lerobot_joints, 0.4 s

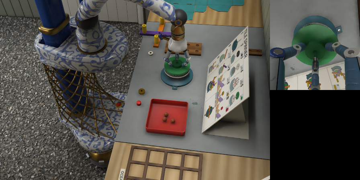R joints 25 33 38 99 -24 56 -31, 529 26 94, 0 -1 -100, 60 80 -1, 52, tips 0 -33 146, 29 18 146, -29 18 146. Torso joints 495. Base. Camera 983 -1106 1228, -36 58 -73, 89 46 -7
{"j1.pos": 24.7, "j2.pos": 33.4, "j3.pos": 37.7, "j4.pos": 99.3, "j5.pos": -24.4, "j6.pos": 55.8, "j7.pos": -30.6, "grip.pos": 36, "thumb_x.pos": 0.0, "thumb_y.pos": -33.1, "thumb_z.pos": 146.4, "index_x.pos": 29.3, "index_y.pos": 17.8, "index_z.pos": 146.0, "middle_x.pos": -29.0, "middle_y.pos": 17.8, "middle_z.pos": 146.2, "t1.pos": 495.5, "forward.pos": 0.0, "left.pos": 0.0, "turn_left.pos": 0.0}

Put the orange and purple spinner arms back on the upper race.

{"j1.pos": 25.9, "j2.pos": 26.1, "j3.pos": 40.8, "j4.pos": 96.3, "j5.pos": -18.9, "j6.pos": 64.8, "j7.pos": -32.9, "grip.pos": 57, "thumb_x.pos": 0.0, "thumb_y.pos": -48.1, "thumb_z.pos": 146.4, "index_x.pos": 41.3, "index_y.pos": 24.4, "index_z.pos": 146.1, "middle_x.pos": -42.0, "middle_y.pos": 24.8, "middle_z.pos": 146.2, "t1.pos": 495.5, "forward.pos": 0.1, "left.pos": 0.0, "turn_left.pos": 0.0}
